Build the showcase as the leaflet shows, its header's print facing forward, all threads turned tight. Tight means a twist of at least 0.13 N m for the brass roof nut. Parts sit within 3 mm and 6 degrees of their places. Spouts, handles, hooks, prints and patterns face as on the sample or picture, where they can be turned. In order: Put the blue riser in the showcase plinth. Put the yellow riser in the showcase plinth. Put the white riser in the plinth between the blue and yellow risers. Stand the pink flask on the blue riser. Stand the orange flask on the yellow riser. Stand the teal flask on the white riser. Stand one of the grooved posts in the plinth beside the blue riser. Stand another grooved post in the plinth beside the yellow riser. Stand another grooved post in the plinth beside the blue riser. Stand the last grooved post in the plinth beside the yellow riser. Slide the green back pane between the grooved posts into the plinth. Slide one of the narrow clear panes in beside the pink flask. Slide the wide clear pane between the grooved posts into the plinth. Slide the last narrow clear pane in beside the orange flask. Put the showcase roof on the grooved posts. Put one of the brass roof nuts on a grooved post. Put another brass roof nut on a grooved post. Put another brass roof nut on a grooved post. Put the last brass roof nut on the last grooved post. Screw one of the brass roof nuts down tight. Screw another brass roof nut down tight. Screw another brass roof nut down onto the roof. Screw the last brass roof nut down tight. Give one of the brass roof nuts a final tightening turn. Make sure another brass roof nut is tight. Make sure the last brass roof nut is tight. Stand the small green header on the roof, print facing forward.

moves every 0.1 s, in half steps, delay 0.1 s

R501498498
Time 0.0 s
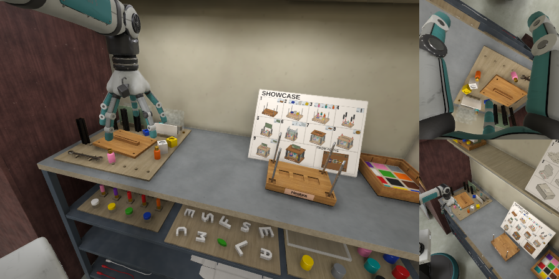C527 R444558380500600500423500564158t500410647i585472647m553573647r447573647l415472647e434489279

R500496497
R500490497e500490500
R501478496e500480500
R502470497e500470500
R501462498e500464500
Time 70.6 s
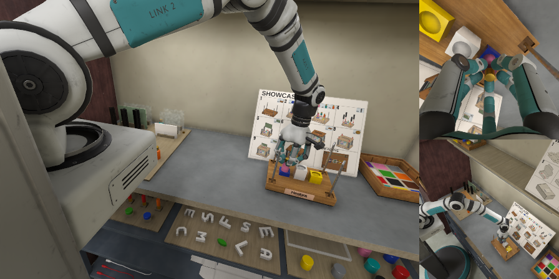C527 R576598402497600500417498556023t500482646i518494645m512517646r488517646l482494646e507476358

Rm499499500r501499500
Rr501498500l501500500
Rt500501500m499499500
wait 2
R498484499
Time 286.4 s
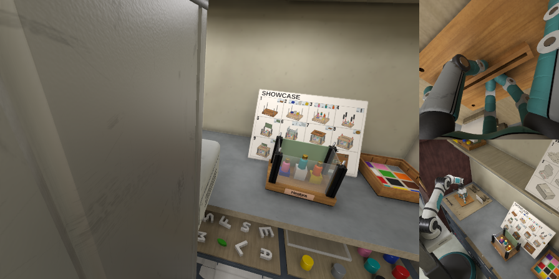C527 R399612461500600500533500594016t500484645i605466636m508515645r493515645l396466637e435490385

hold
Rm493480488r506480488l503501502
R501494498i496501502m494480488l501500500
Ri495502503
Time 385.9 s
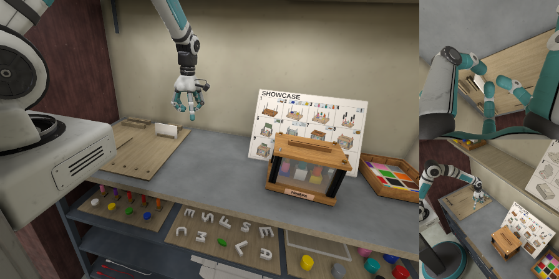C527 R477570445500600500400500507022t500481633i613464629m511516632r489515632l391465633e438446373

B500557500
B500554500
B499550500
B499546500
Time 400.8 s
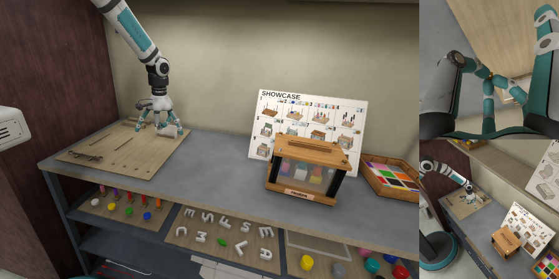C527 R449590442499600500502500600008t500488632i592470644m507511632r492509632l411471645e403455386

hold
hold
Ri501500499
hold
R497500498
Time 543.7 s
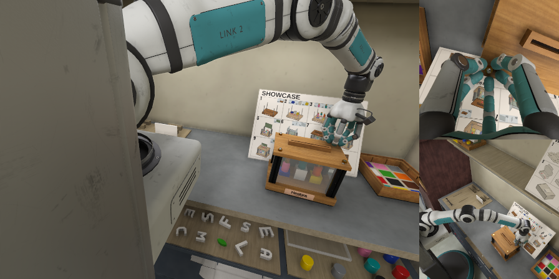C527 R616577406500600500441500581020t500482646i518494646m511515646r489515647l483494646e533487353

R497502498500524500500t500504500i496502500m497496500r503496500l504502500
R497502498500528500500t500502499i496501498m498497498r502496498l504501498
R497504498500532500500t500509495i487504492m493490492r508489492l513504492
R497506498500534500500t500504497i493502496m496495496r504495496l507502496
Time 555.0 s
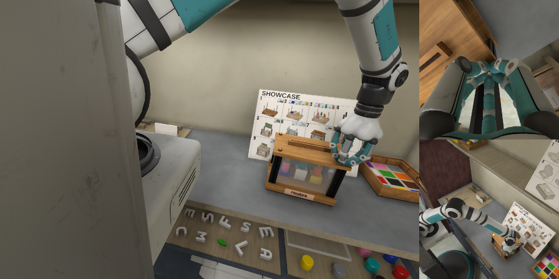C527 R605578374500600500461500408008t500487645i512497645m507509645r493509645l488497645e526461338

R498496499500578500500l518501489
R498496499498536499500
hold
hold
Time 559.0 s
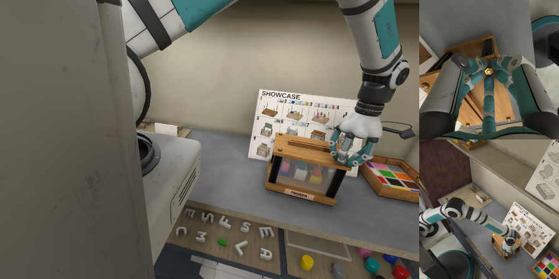C527 R605577374500600500400500492021t500481646i518495647m511515646r489515647l482494646e526461338

R497498498501492498500
hold
hold
R498500499500502500500t500504500i496501500m498497500r502497500l503501500
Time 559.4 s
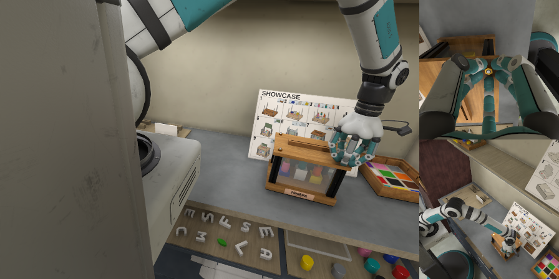C527 R605577374500600500403500477021t500481646i518495647m511515646r489515647l482494646e526461338

R498502499500504500500t500505500i495501500m497496500r503496500l504502500
R497502500500512500500t500505500r503496500
R497500500500520500500t500501500i499500500m499499500r501499500l501500500
R498500499500544500500t500505497i493502496m496494496r504494496l507502496
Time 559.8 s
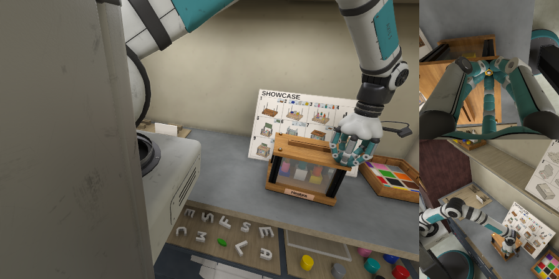C527 R605577374500600500401500483012t500486647i514495647m509512647r492512647l486496646e526461338

R497500498500578500500t500509495i487505493m492490493r507489493l512504493
R497500498500598500500t500510494i485506491m490488491r509487491l514505492
R497498498500604500500t500511493i483506489m489486489r510486489l515505490
R497498498500604500500t500511494i485506490m490486490r510487490l514504491
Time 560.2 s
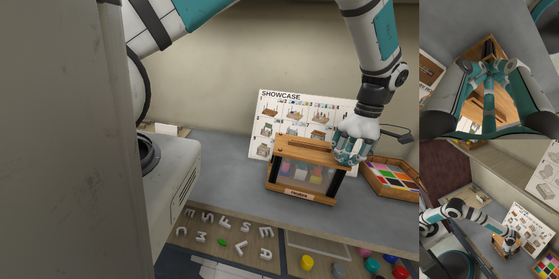C527 R605578374500600500409500541008t500488645i511495645m507510645r493510645l489496645e526461338

R497498498500604500500t500510495i486506491m491487491r510488491l513504492
R496498499500604500500
R496498499500606500500
R497498500500606500500t500509495i487506492m492488492r509489492l512503493
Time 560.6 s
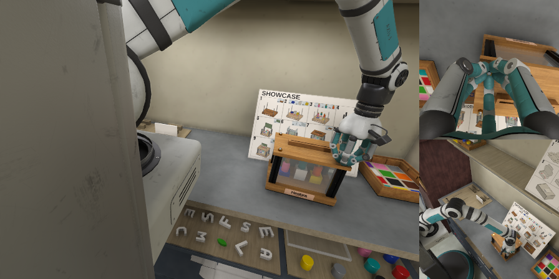C527 R605578374500600500464500593008t500488645i511496645m507510646r493509645l489496645e526461338

R498498499500604500500t500508495m492489492r509490492l510504494
R497498498500604500500i488505492m493489492
R497498498501604498500t500507496i488505493m493490493r508491493l509504495
R498498499501604498500l509503495
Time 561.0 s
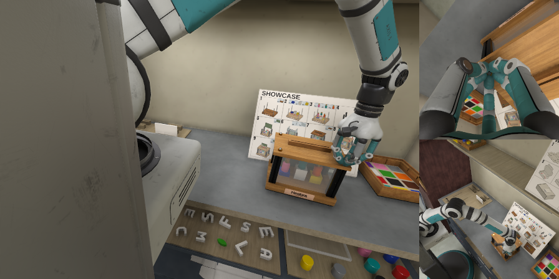C527 R605578374500600500541500591008t500488645i511495646m508510646r493510645l489496645e526461338

R498498499500604500500i489506493
R498498499500606500500
R498498499500606500500
R497498498500604500500
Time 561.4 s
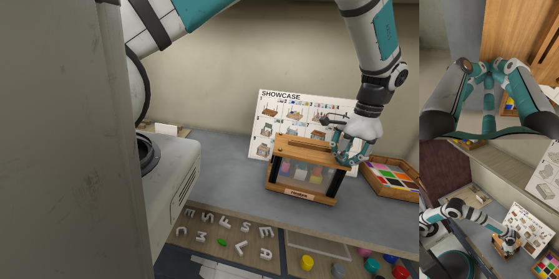C527 R605578374500600500590500544008t500488646i511495646m508510646r493510645l489497645e526461338

R497498498501604498500
R498498499501604498500
R498498499500604500500
R498498499500604500500
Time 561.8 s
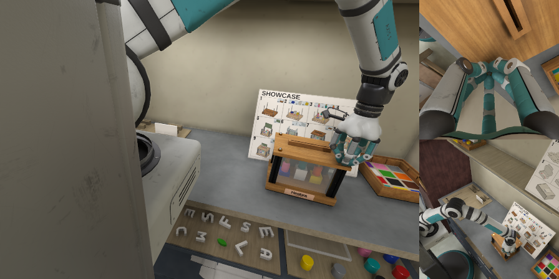C527 R605578374500600500591500459008t500488646i511495646m508510646r493510646l489497645e526461338

R497498498500606500500r508492493l510502495
R497498498500606500500
R497498498500604500500
R497498498500604500500
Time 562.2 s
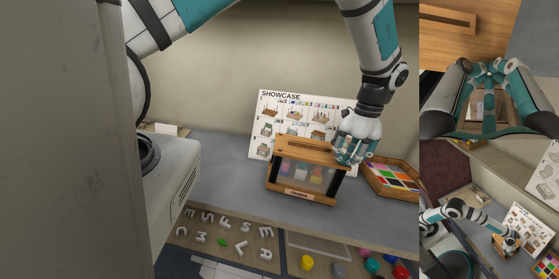C527 R605578374500600500535500406008t500488646i511495646m508510646r493510645l489496645e526461338

R497498498500604500500i490507493
R497498498498604499500l509502494
R497498498498606499500m493491493r507492494
R497498498500606500500
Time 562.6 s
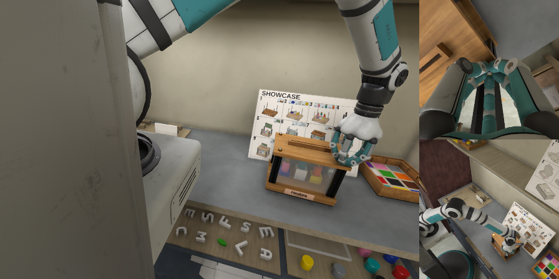C527 R605578374500600500459500409008t500488646i512496646m508510646r493510645l489496645e526461338

R497498498500592500500
R497498498500552500500t500508495i488507492m492490492r508491493l510502494
hold
Rm492489493
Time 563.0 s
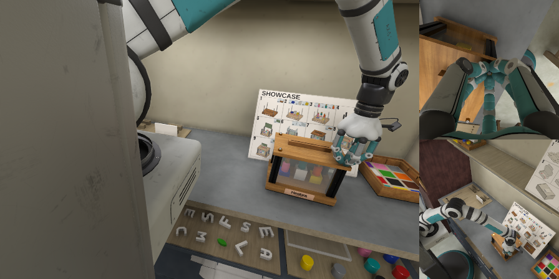C527 R605578374500600500419500442008t500488645i512496646m508510645r493510645l489496645e526461338

Rt500509495i487507492m492489492r509490492l511503493
Rt500506497i491505495m495492495r506493495l508502496
R497496498500496500500t500501499i498501499m499498499r501498499l502500499
R497494498500492500500t500499500i501500500m500501500r500501500l499500500
R497492498500484500500m500501500r500501500
R498492499500466500500t500500499i501500499m500501499l499500499
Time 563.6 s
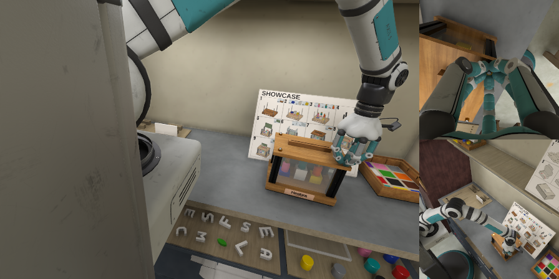C527 R605578374500600500420500440010t500487646i513495646m508511646r492511646l488496645e526461338

R498494499500434500500t500499499m501501499r499501499
R498496499500408500500t500497500i503499500m502502500r498502500l498499500
R497498500500398500500t500496501m502502501r498503501l497499501
R496498499500396500500i503499501m502503501r498503501l496499501
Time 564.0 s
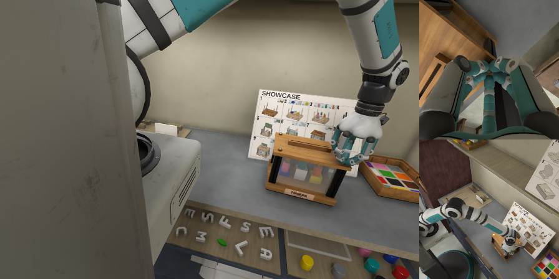C527 R605577374500600500455500411013t500485645i514495645m509512645r492512645l487496645e526461338

R497498498500396500500t500498501i503499501r498502501l497499501
R498498499500396500500m501502501
R498498499500396500500l498500501
R497496498502396501500t500499500r499501500
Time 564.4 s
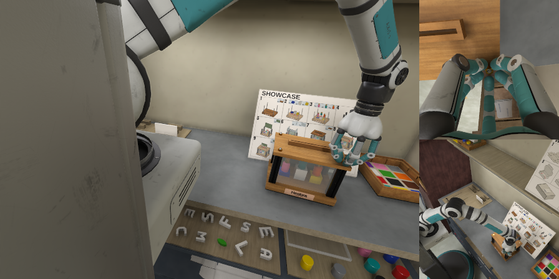C527 R605577374500600500531500405019t500482646i517494646m511515646r490514646l483494646e526461338

R497496498502396501500l499500501
R498498499500396500500
R498498499500394500500
R498498499500394500500
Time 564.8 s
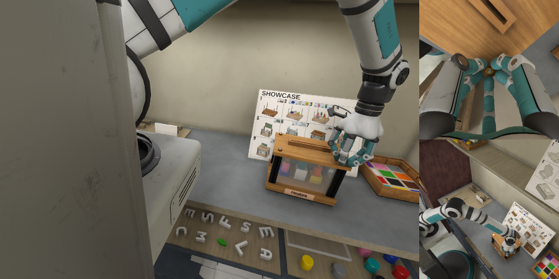C527 R605577374500600500589500454021t500481646i518494646m511515647r489515646l482494647e526461338

R497498498500396500500
R497498498500396500500
R498496499500396500500
R498496499500396500500
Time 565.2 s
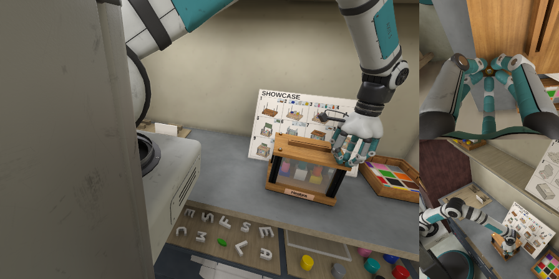C527 R605577374500600500595500531021t500481646i518494646m511515647r489515646l482494647e526461338

R496498499500396500500
R496498499500396500500
R498498499500396500500
R498498499500396500500
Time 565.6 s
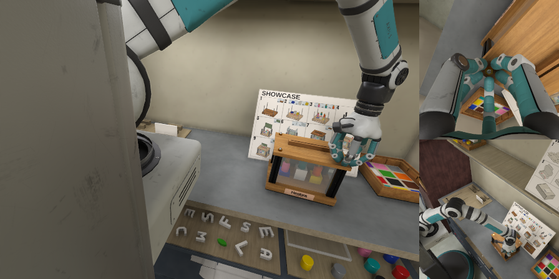C527 R605577374500600500546500589021t500481646i518494646m511515647r489515646l482494647e526461338

R497498498500396500500
R497496498500396500500
R498496499500394500500
R498498499500394500500
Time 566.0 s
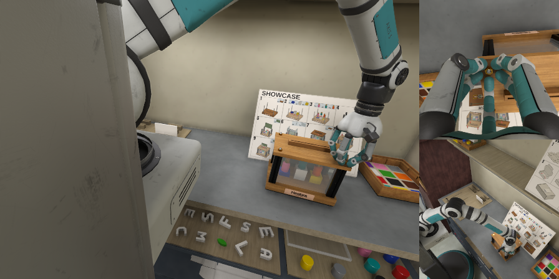C527 R605577374500600500469500595021t500481646i518494646m511515647r489515646l482494647e526461338

R497498498500396500500
R497498498500396500500
R498496499500396500500
R497498500500396500500
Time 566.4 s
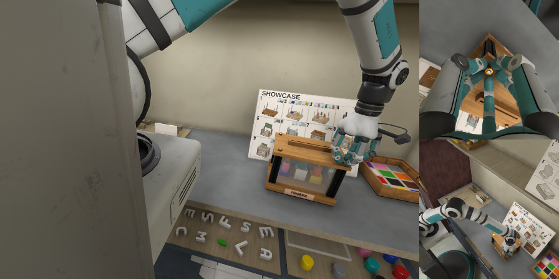C527 R605577374500600500416500554021t500481646i518494646m511515647r489515646l482494647e526461338

R496498499500398500500
R497498498500430500500
hold
hold
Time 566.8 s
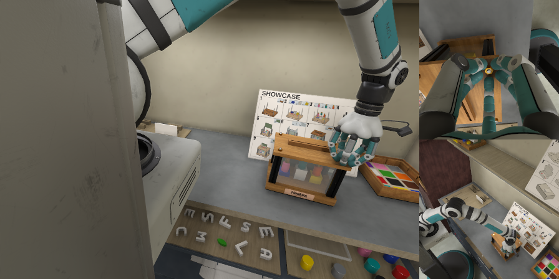C527 R605577374500600500402500479021t500481646i518494646m511515647r489515646l482494647e526461338

hold
R497500498501502498500t500502500i498501500m498498500r501498500l503501500
R497504498501506498500t500505500i496502500m497496500r503496500l505501500
R498504499500516500500i496502500m497496500l505501500
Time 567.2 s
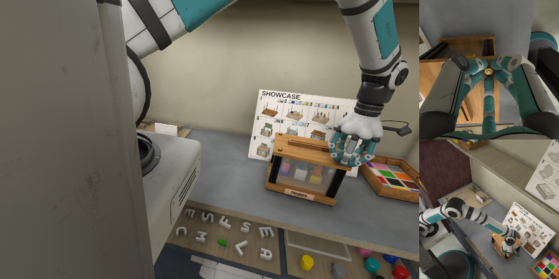C527 R605577374500600500402500478019t500482646i517494647m510514647r489515646l483495647e526461338

R497502500502528501500t500504500i496502500m498496500r503496500l504501500
R498502499500558500500t500504498i493502497m496494497r504495497l507502497
R497502498500588500500t500509495i487504492m492489492r508489492l514503492
R497502498500602500500t500510494i486505491m490488490r509488490l516504490
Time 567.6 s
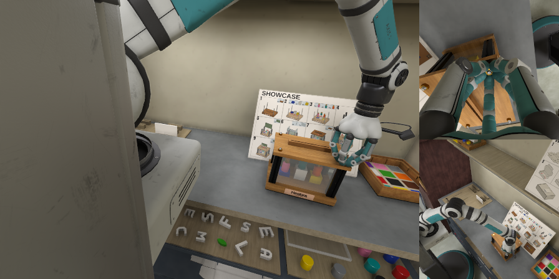C527 R605577374500600500401500511010t500487646i512496646m508510646r493511646l487497646e526461338

R497500498500606500500t500508495i488505493m491490492r507490493l514502492
R497500498500606500500r506491494
R497500498500606500500t500509495i488505492m491490492r506490493l515503491
R497500498500606500500m490490492
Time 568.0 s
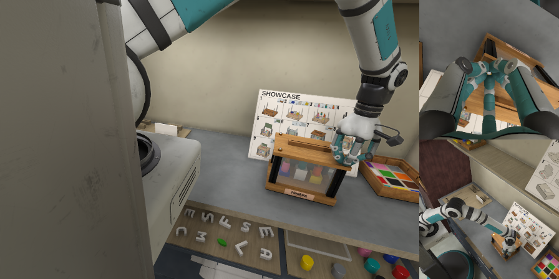C527 R605578374500600500437500578008t500488645i511496646m508509645r493510645l488497646e526461338

R497500498500604500500
R497500498500604500500
R497500498502606501500
R497500498502606501500
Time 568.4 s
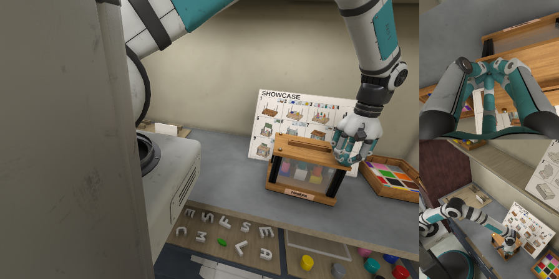C527 R605578374501600500511500599007t500488645i511496645m507509645r493510645l488497646e526461338

R497500498500604500500
R497500498500604500500
R496500499500604500500
R497500498500606500500
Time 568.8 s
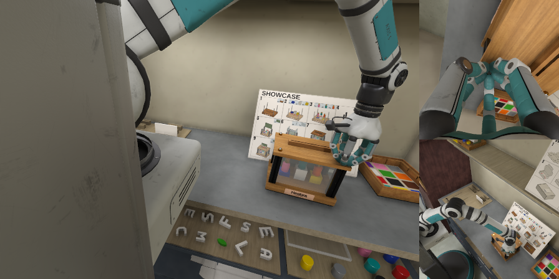C527 R605578374501600500578499563007t500488645i511496645m507509645r493510645l488497646e526461338

R497500498502606501500
R497500498502604501500
R497500498500604500500
R497500500500604500500t500508495i489505493r506490494l515502491
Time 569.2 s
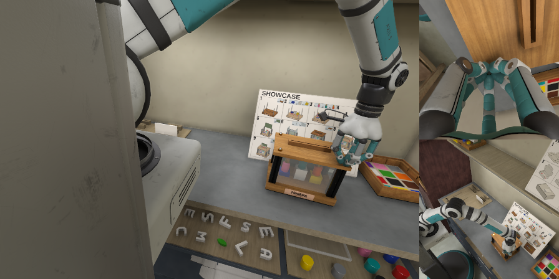C527 R605578374500600500599500489007t500488645i511496645m507509645r493509645l488497646e526461338

R497500500500606500500
R497500498500606500500
R497500498500604500500
R496506499500604500500t500503499i494502497m496494496r504495496l508503496
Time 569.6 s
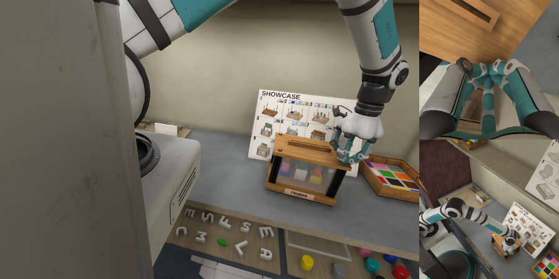C527 R605577374500600500563500422001t500491643i508497644m504507644r494507644l491497644e526461338

R496506499500606500500t500503499i493502496m496493496r505495496l509503495
R497506500500606500500t500504498i492502495m495492494r506494495l510504494
R497506500500604500500i491503494m494491494r506492494l511504493
R497506498500604500500t500495503i505499503m503504503r498504503l497499502
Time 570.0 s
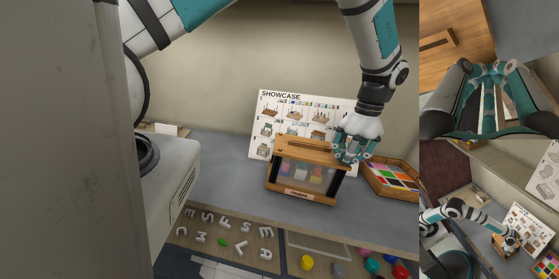C527 R605577374500600500489500401002t500491643i508497644m506507644r494507644l491497645e526461338

R497506498500604500500t500496502i503499502m501502501r499502501l499499501
R496508499500604500500t500501500i497501499m498497498r502498499l504501498
R497506500500578500500r503495497
R497504498500536500500i494502497m496495497l506501497
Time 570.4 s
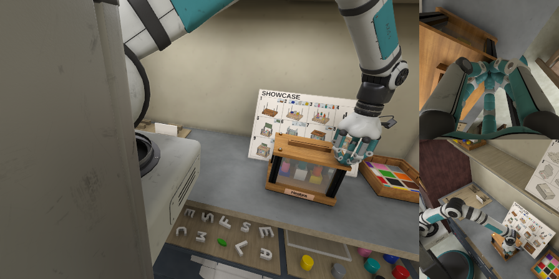C527 R605577374500600500429500430007t500488645i512496646m507509645r494510645l490497645e526461338

hold
hold
R497504498500496500500t500502499i496502498m498497498r501497498l503501498
R497502498500492500500t500501500i499500500m499499500r501499500l501500500
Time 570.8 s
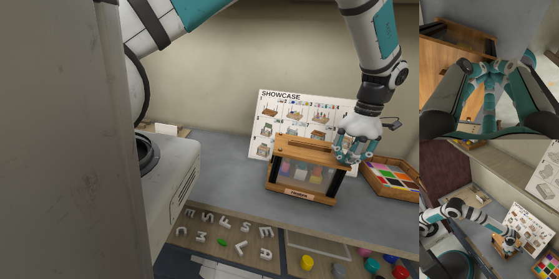C527 R605577374500600500419500442005t500489645i511496646m506508645r494509645l491497645e526461338

R498500499500484500500t500499500i501500500m500501500r500501500l499500500
R498498499500472500500
R497498498500442500500t500499499m500501499r500501499l499500499
R497498498500412500500t500499500i501500500l498500500
